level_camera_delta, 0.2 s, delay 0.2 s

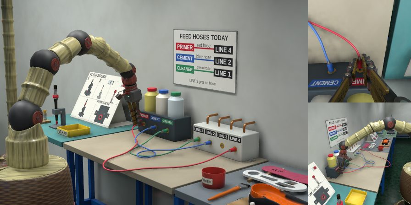R -87 550 2493, 17 98 14, -62 0 79, 14. Base. Camera 617, 0 18 98, 100 1 0

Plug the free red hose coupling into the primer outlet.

R510500508501500499486 B500500500
